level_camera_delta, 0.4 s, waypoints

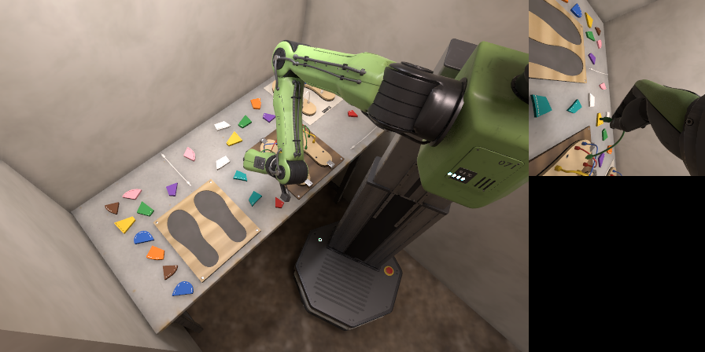R -13 907 568, 6 77 64, -99 -5 16, 0, tips 14 40 125, 16 54 126, 6 44 67, -10 41 60. Base. Camera 1105, 1 87 49, 100 -1 0

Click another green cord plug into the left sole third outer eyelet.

R526500534506521508500t501508497i501492498m500500499r500500500
